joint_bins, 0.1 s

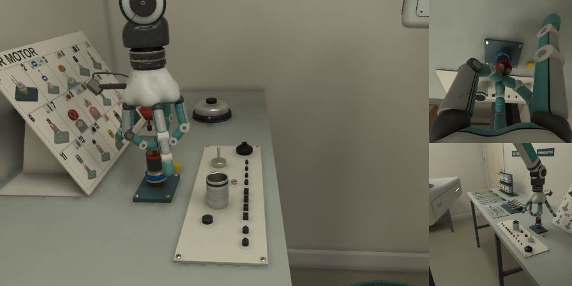R joints -38 58 82 0 40 156, 538 381 943, 0 0 -100, -46 -89 0, 3, tips 0 -9 132, 97 -32 142, 7 7 132, -7 8 133, -94 -30 143. Torso joints 861. Camera 161 889 1212, 42 -82 -39, -90 -44 -3

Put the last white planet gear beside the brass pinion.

128 129 127 128 128 128 0 128 128 128 128 128 128 128 128 128 128 128 128 128 128 128 128
